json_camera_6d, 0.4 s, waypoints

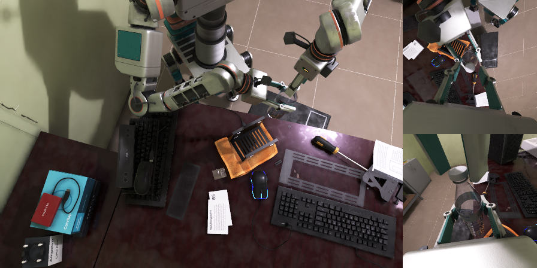R 308 -121 916, 90 22 38, -12 95 -28, 55. L 297 -153 812, 0 29 96, 71 -68 20, 54. Camera 1111, 0 -28 -96
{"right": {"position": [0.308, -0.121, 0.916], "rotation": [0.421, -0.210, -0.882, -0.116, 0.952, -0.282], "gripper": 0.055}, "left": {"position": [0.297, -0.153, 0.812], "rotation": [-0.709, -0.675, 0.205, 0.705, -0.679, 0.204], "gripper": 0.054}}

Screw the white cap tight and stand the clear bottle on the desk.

{"right": {"position": [0.306, -0.118, 0.915], "rotation": [0.420, -0.209, -0.883, -0.120, 0.952, -0.283], "gripper": 0.051}, "left": {"position": [0.310, -0.175, 0.785], "rotation": [-0.771, -0.626, 0.119, 0.633, -0.732, 0.252], "gripper": 0.063}}
